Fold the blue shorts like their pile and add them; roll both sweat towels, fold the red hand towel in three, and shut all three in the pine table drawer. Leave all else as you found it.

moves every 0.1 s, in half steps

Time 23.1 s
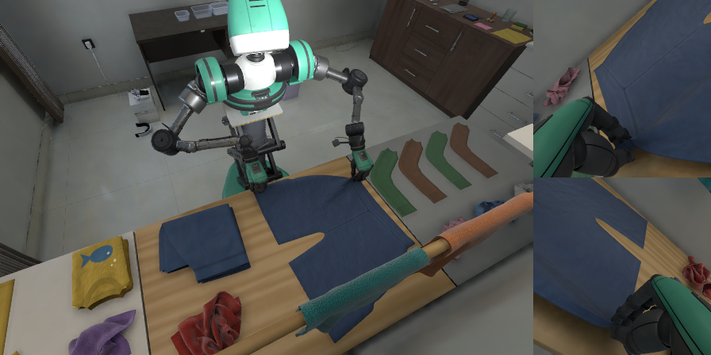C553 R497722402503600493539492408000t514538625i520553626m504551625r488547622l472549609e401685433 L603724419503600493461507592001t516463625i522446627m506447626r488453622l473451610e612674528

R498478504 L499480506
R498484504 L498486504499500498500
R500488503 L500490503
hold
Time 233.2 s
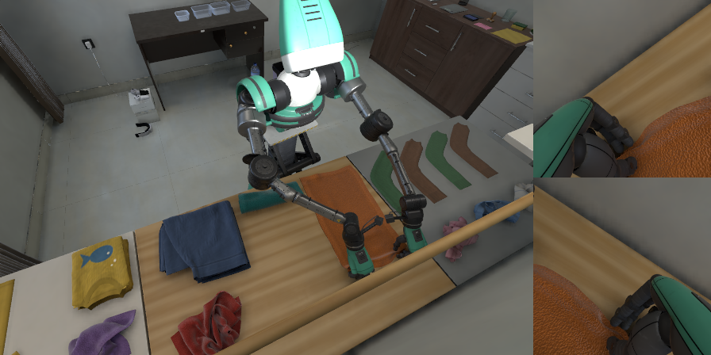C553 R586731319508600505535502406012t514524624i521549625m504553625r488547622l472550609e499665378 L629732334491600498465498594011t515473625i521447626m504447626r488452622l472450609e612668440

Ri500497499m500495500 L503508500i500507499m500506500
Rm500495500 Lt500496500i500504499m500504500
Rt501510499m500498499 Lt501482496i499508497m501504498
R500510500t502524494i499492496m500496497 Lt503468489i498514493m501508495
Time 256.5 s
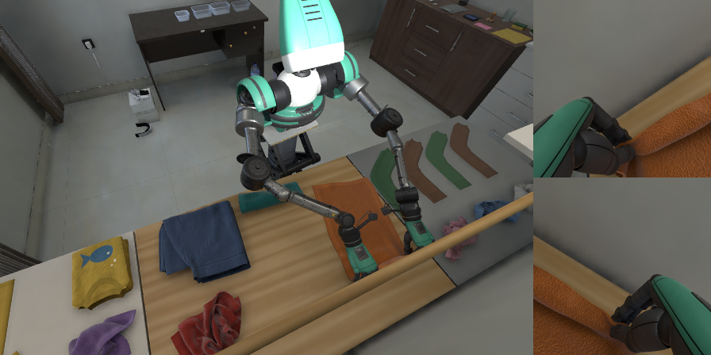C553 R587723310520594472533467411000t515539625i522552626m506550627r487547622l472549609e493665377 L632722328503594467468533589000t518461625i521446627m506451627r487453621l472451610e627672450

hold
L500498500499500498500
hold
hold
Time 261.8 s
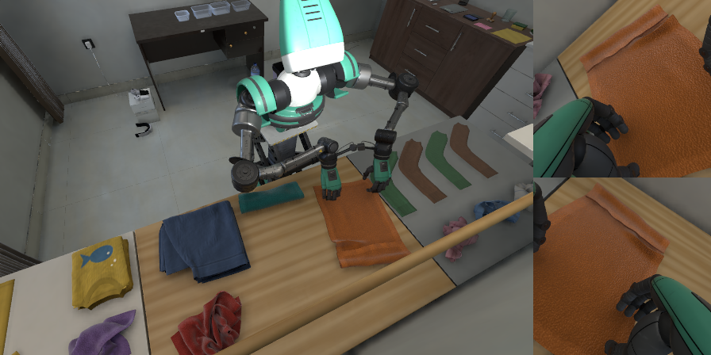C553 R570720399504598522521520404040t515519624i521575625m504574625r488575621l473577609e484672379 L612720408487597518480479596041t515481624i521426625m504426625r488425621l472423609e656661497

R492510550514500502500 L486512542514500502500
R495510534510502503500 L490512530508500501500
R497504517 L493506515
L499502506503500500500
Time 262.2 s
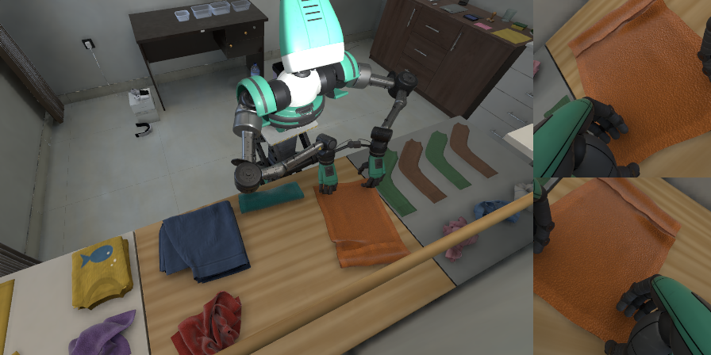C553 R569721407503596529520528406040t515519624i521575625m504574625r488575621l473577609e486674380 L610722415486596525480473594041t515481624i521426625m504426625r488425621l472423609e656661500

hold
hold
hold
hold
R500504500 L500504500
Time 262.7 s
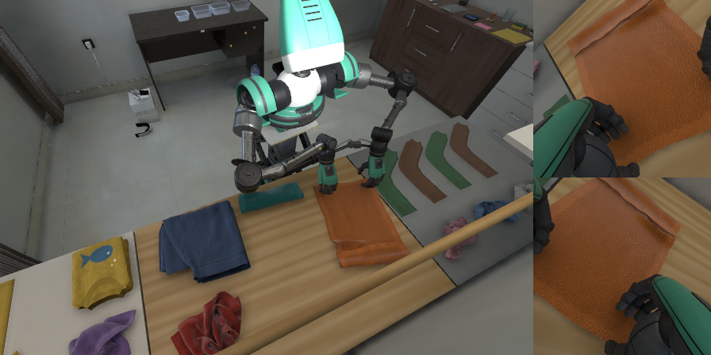C553 R569721407503596529520528406040t515519624i521575625m504574625r488575621l473577609e486674380 L610722416486596526480472594041t515481624i521426625m504426625r488425621l472423609e656661499

R500510500503500500500 L500510500
R500518500 L500518500503500500500
R499522498503500500500 L499522498
R499522498503500500500 L499520498503500500500
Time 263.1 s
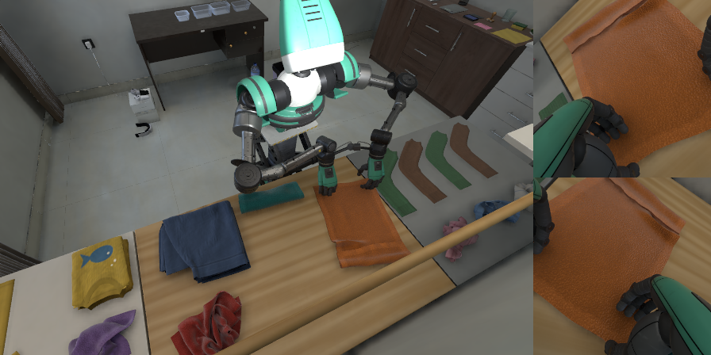C553 R569725407502595530520529406040t515519624i521575625m504574625r488575621l473577609e486675380 L610726416486595527480471593041t515481624i521426625m504426625r488425621l472423609e656662498

R500518500503500500500 L499518498503500500500
R500514500 L500514500
R501510502 L500508500501500502500
L500504500
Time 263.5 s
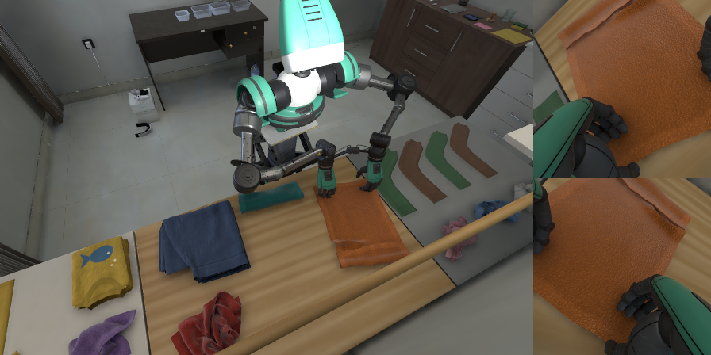C553 R569728407502595532520531407040t515519624i521575625m504574625r488575621l473577609e485677381 L610729415485595528480469593041t515481624i521426625m504426625r488425621l472423609e655664498

hold
hold
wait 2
R500502500 L500500503
L500502503
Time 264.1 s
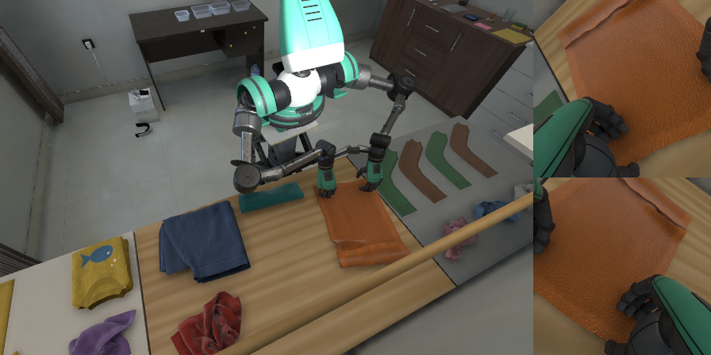C553 R569728407502595532520531407040t515519624i521575625m504574625r488575621l473577609e485677381 L610729416485595528480469593041t515481624i521426625m504426625r488425621l472423609e655664498

R498502501503500500500
R498502501 L500502500
R498502501500500500500
hold
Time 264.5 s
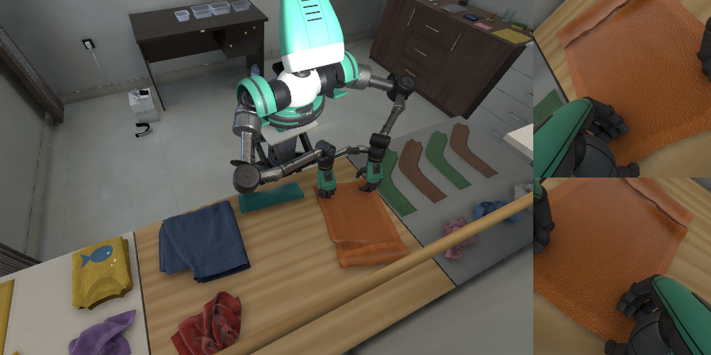C553 R569729407502595532520531407040t515519624i521575625m504574625r488575621l473577609e485677381 L610729416485595528480469593040t515481624i521426625m504426625r488425621l472423609e655664498

hold
hold
R498500501 L495500504
R494502505500498500500 L492502509500498500500
R486502511500496500500 L485500516500496500500
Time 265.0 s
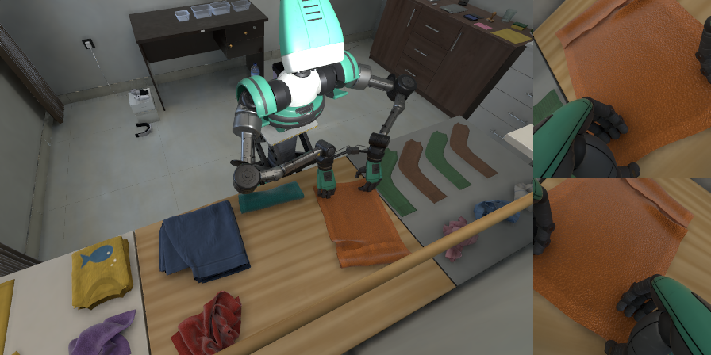C553 R569729408502595532520531407040t515519624i521575625m504574625r488575621l473577609e484677381 L609730416485595528480469593040t515481624i521426625m504426625r488425621l472423609e655664498

R480502517500494500500 L478500521500496500500
R477502517500494500500 L473498525500494500500
R476500515500494500500 L473498525502494499500
R476498515500494500500 L473496525502494499500
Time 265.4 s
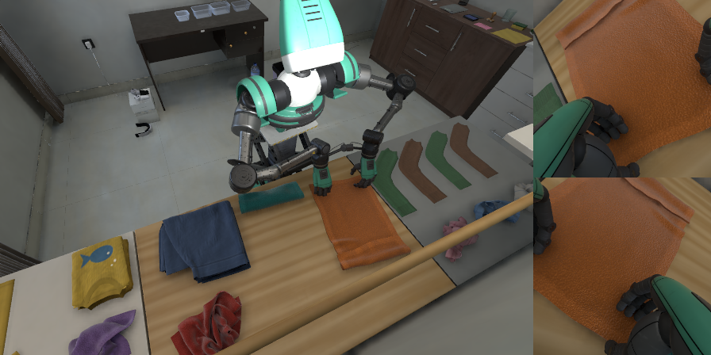C553 R564729411501595532524531408040t515519624i521574625m504574625r488575621l473577609e481677381 L604729421484595528476469592041t515481624i521426625m504426625r488425621l472423609e655665500

R476498515500494500500 L472496523500494500500
R477500517500494500500m499501500 L472496523500494500500
R477500517501494502500 L473496525501494502500
R477498517501494502500 L475500523501494502500
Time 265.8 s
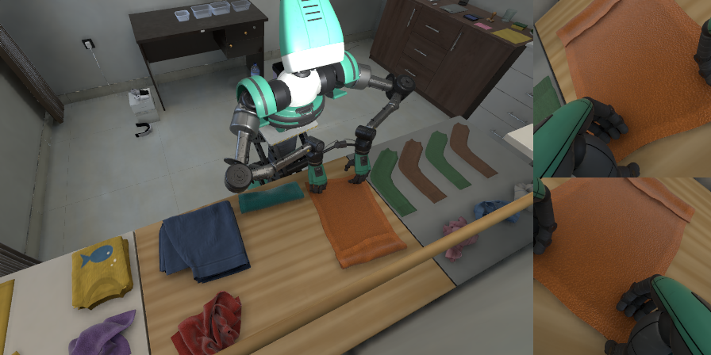C553 R559729414499595532528531409040t515519624i521574625m504575625r488575621l473577609e477677382 L598728426483595527472469591041t515481624i521426625m504426625r488425621l472423609e655665500

R479500513500496500500 L478502521500496500500
R484500509500496500500m500499500 L481502519500496500500
R489500508 L485502513
R492500506500498500500 L492502509
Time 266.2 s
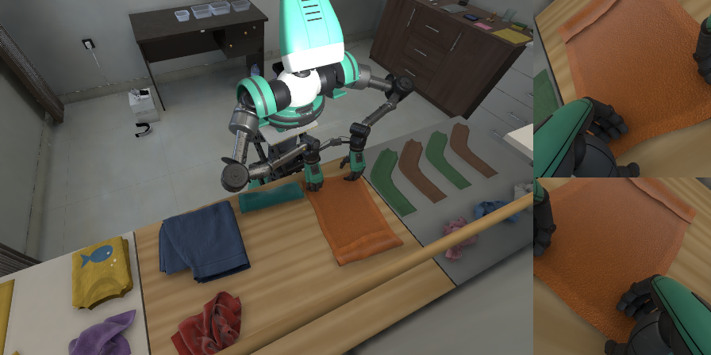C553 R556729417498595532531531410040t515519624i521574625m503575625r488575621l473577609e474677382 L594729430482595526469469590041t515481624i521426625m504426625r488425621l472423609e655667501

Rm501499500
L498500501
hold
hold
R498500504504500502500 L496500505504498502500
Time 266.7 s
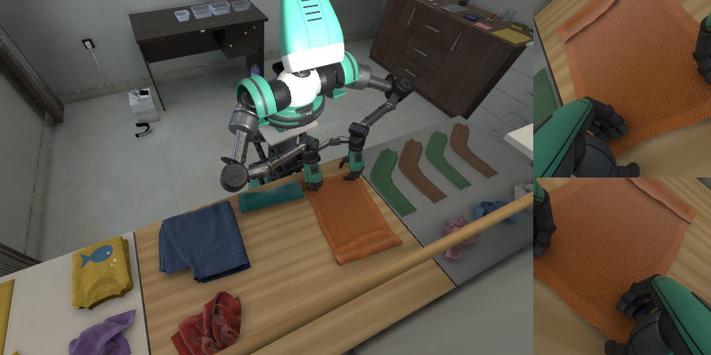C553 R555729417498595532531531410040t515519624i521574625m504574625r488575621l473577609e474677382 L593729430482595526469469590041t515481624i521426625m504426625r488425621l472423609e655667501

R498498507508498504500 L494500512510498503500
R496498508510498503500 L493500515512498503500
R498498507510500503500 L493500515512498503500
R498498507510500503500 L492500513512498506500
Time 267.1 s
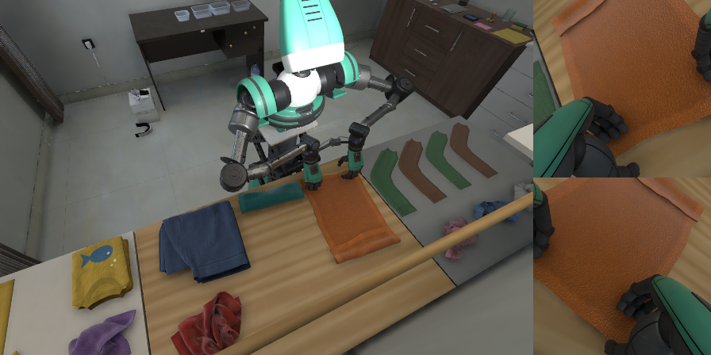C553 R555729418496593537531537412040t515519624i521574625m504574625r488575621l473577609e473677382 L592729433479592533468462587040t515481624i521426625m504426625r488425621l472423609e655667499

R499498508510498503500 L492500513511500504500
R498498507m499500500 L496500508507500502500
L498500504
hold
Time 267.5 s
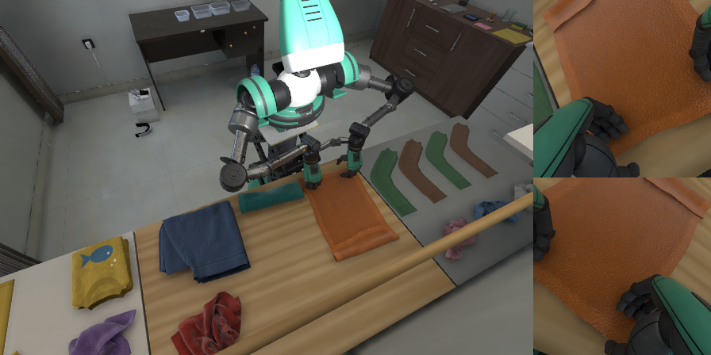C553 R554728420494591541532541414040t515519624i521574625m504574625r488575621l473577609e473677382 L591729435477590538469457585040t515481624i521426625m504426625r488425621l472423609e655667499

hold
R502480493t500502500i500498500m500498500r500498500l500499500 L502482496t500498500i500502500m500502500r500502500l500502500
R505464486t500504500i500499500m501499500r500495500l500495500 L506464488t500495500i500501500m500501500r500505500l500505500
R509464471497500500500t501509499i500496500m501498500r500495500l500494500 L511462472496500498500t500498500m500502500r500501500l500501500
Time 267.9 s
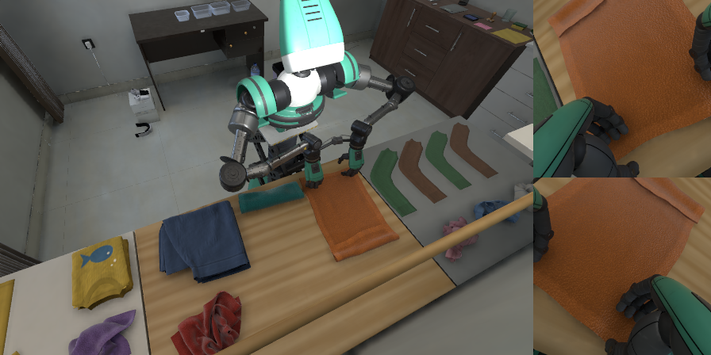C553 R555723418494591541532541414036t515521624i521573625m504573625r488571621l473574609e473675382 L592724433477590537469457585036t515478624i521427625m504427625r488428621l472426609e655666498

R514474458493500498500t500501500i500500501r500499500l500498500 L516472458493500498500t500495500i500502500r500504500l500504500
R517482443493500498500i500499500r500502500l500502500 L520478443490500497500t500501500i500501500r500498500l500498500
R521486430492500496500r500503500e494476495 L526482431488500497500l500499500e497490472
R524490421492500496500 L532486422486500495500
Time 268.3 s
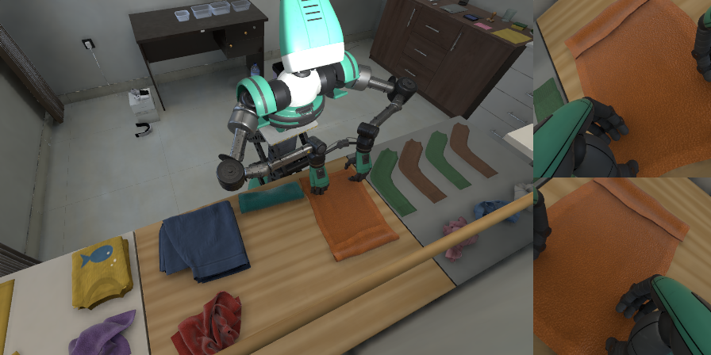C553 R559720405496593536532535412035t515522624i521572625m504572625r488572622l473574610e472672381 L597720420479593530468464588035t515478624i521428625m504428625r488427621l472426609e655664494

R524490415490500497500 L536488417488500494500
R524492411490500497500 L536490411489500496500
R526494407490500497500 L538492407488500497500
R526498407490500497500 L536496407486500495500e488498457
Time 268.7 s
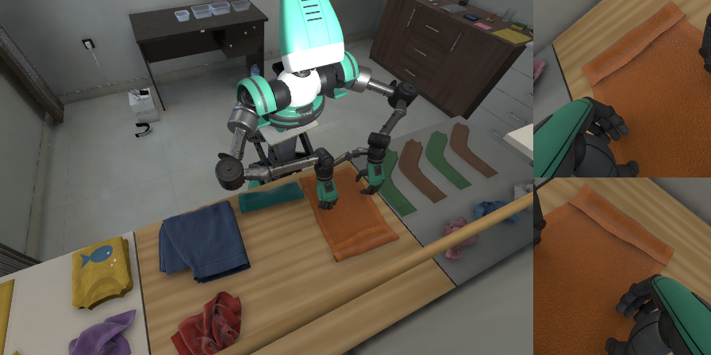C553 R564719385497595530533530410035t515522624i521572625m504572625r488573621l473575609e472669380 L605718401482596523467472590036t515479624i521428625m504428625r488427621l472426609e653664485

R527498408492502496500 L535496410486498495500
R525498412495502496500e514490495 L535496412490498497500
R524500415496500498500e518490494 L532500415493500498500
R526502417e525494494 L530502416499500498500
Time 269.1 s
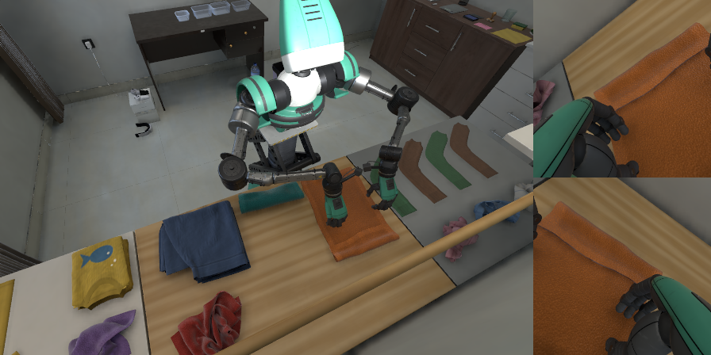C553 R569719366499596528533526409035t515522624i521572625m504572625r488573621l473575609e475667379 L612718382484597518466477591036t515479624i521428625m504428625r488427621l472425609e649664475

R526504414503500500500 L530506416503500500500
R526506414 L532508415
R524508415503500500500 L532510415503500500500
R527510418503500500500 L528514417503500500500
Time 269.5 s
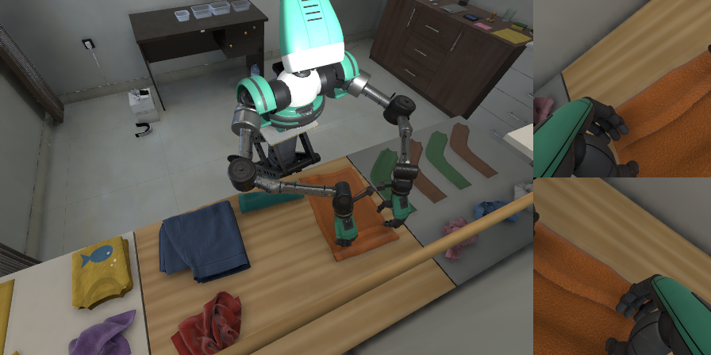C553 R575720348498595531533530410035t515522624i521572625m504572625r488573621l473575609e483667378 L618720364483596522467474591036t515479624i521428625m504428625r488427621l472425609e640665461

R526512421503500500500 L528516420503500500500
R523516431501500502500 L525520429
R520520443 L522522442500498500500
R516520458 L515522459
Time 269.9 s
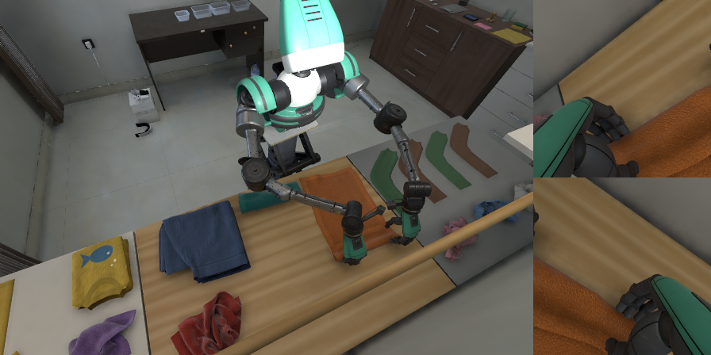C553 R579724334497595533533532411035t515522624i521572625m504572625r488573621l473575609e494668378 L623724350482596523467472590036t515479624i521428625m504428625r488427621l472425609e627665447

R511518474 L510520473
R506512488 L505512486
hold
L500500500
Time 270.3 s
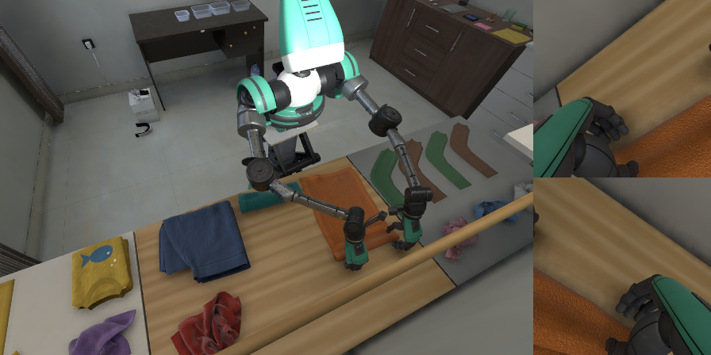C553 R580726332497595532533531411035t515522624i521572625m504572625r488573621l473575609e498668379 L624726347482596523466473590036t515479624i521428625m504428625r488427621l472425609e620665443

hold
R498500501
R496506501502500499500e496496498 L496506501503500500500
R492514503503500500500 L490514503507500502500
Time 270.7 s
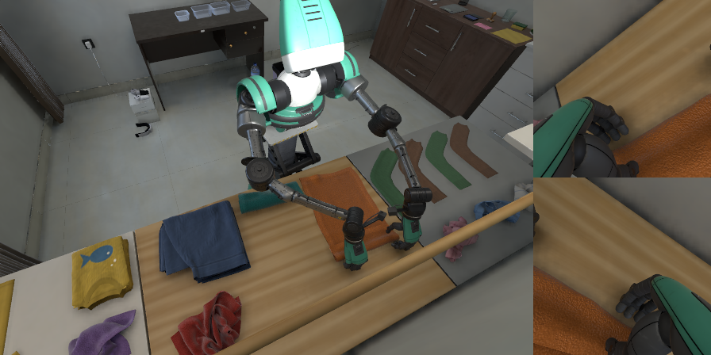C553 R580727332497595532533531411035t515522624i521572625m504572625r488573621l473575609e497668378 L624727348482595524466471590036t515479624i521428625m504428625r488427621l472425609e620665443

R490516503 L488518504507500502500
R490518503503502500500 L488516504507500502500
hold
R498502501500500500500
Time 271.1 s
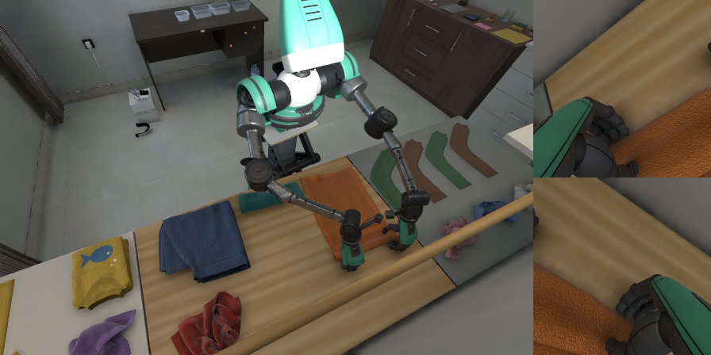C553 R578730332497594534532533411035t515522624i521572625m504572625r488573621l473575609e496669379 L622730348480594528467467588036t515479624i521428625m504428625r488427621l472425609e616665440

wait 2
L500500500
hold
Rt500505500i500496500m500495500r500495500l500496500 Lt500495500i500504500m500505500r500504500l500506500
R500500500 L500500500
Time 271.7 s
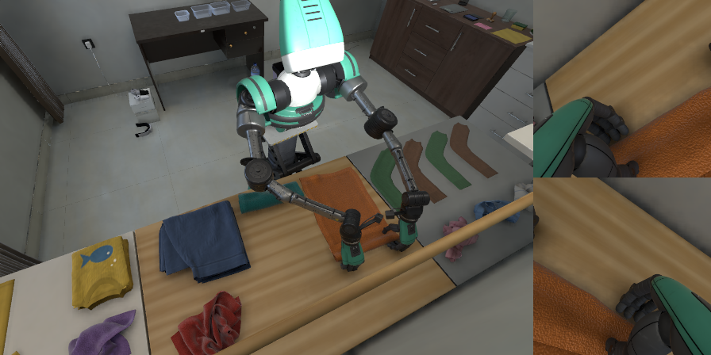C553 R578730332497594534532533411033t515522624i521571625m504571625r488572622l473574610e496669379 L622730348481594527467467588034t515478624i521429625m504429625r488427621l472426609e615665440

Rt500505500i500496500r500495500 Lm500505500r500504500l500506500
Rt500504500i500496500m500495500r500495500l500495500 Lt500496500i500504500m500505500r500504500l500505500
Rt500504500i500496500m500495500r500495500 Lt500497500m500505500r500504500l500505500
Rt500504500i500496500r500495500l500495500 Lt500496500i500504500m500505500r500504500l500505500
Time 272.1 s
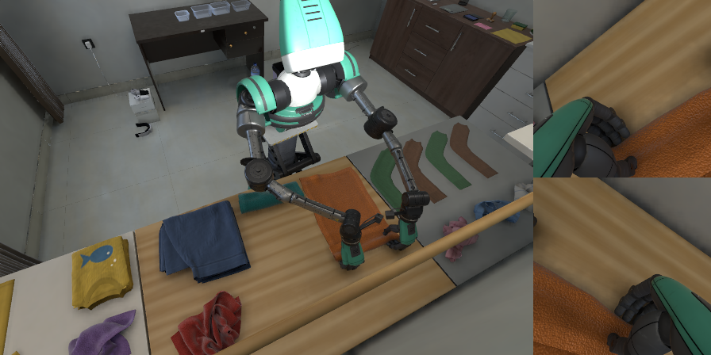C553 R578730332497594534533533411021t515528624i521566625m504564625r488565622l473568610e496669379 L622730348481594527467467588023t515473624i521434625m504436625r488433621l472434609e615665440

Rt500504500i500496500m500495500r500495500l500495500 Lt500496500i500504500m500505500r500504500l500505500
R500500500t500504500i500496500m500495500r500495500l500494500 Lt500496500i500504500m500505500r500504500l500505500
Rt500504500i500496500r500495500l500494500 Lt500496500i500504500m500505500r500504500l500505500
Rt500504500i500496500m500495500r500495500l500494500 Lt500496500i500504500m500505500r500504500l500505500
